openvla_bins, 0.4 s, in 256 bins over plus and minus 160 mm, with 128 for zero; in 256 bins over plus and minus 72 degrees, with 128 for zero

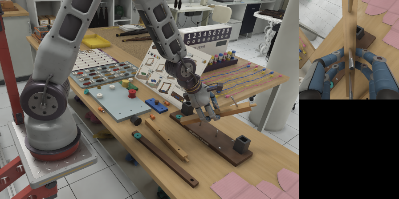R 235 53 906, 55 62 56, -17 74 -65, 17, tips 19 -14 146, 18 18 146, -18 18 146, -18 -15 145. Base. Camera 648, 8 -86 -51

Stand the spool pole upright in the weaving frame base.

165 112 107 125 125 82 4 128 128 128 128 128 128 128 128 128 128 128 128 128 128 128
